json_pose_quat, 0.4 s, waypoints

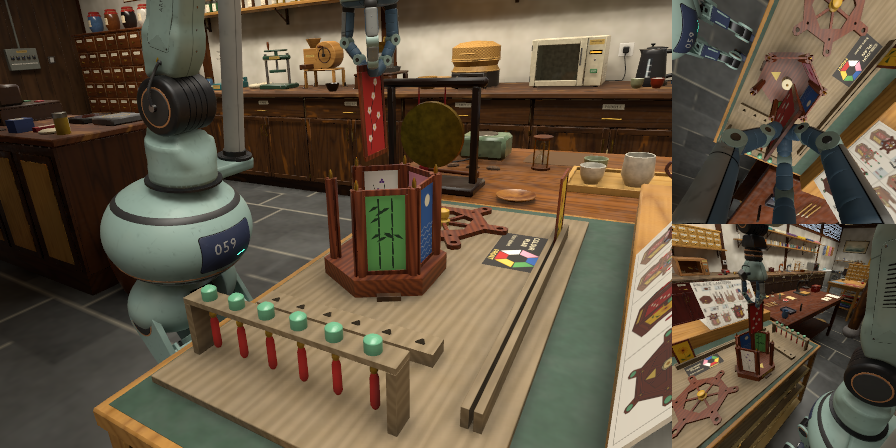R 419 30 1174, 1 0 -100, 100 2 1, 1, tips 0 -11 147, 5 4 146, -7 5 145. Base. Camera 802 -658 1212, -53 77 -36, 84 54 -6
{"arm": {"position": [0.419, 0.030, 1.174], "rotation": [0.003, 0.702, 0.712, 0.002], "gripper": 0.001, "thumb": [0.000, -0.011, 0.147], "index": [0.005, 0.004, 0.146], "middle": [-0.007, 0.005, 0.145]}, "base": [0.000, 0.000, 0.000]}

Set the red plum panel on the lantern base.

{"arm": {"position": [0.358, 0.038, 1.166], "rotation": [-0.001, 0.702, 0.712, -0.001], "gripper": 0.000, "thumb": [0.000, 0.000, 0.141], "index": [-0.007, -0.004, 0.138], "middle": [0.003, -0.002, 0.139]}}
